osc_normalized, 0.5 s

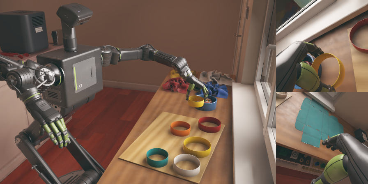R 300 -411 236, 0 0 -100, 100 0 0, 96, tips 15 -12 123, 21 106 124, 4 106 125, -13 107 122, -28 104 102. L 528 424 107, 0 -1 -100, -90 -44 1, 82, tips 15 1 125, 24 -96 126, 7 -96 126, -10 -41 57, -22 -41 52. Base. Camera 949 -957 728, -46 80 -38, 87 50 -1

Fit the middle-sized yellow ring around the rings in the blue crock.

[0.000, 0.000, 0.000, 0.000, 0.000, 0.000, -1.00, 0.000, 0.000, 0.000, 0.000, 0.000, 0.000, 0.000, 0.000, 0.000, 0.000, 0.000, 0.000, 0.000, 0.000, 0.000, 0.069, 0.702, -0.015, -0.008, -0.003, 0.051, -0.39, 0.000, 0.000, 0.000, 0.000, 0.000, 0.000, 0.000, 0.000, 0.000, -0.005, -0.009, -0.008, -0.004, -0.010, -0.009, 0.000, 0.000, 0.000]
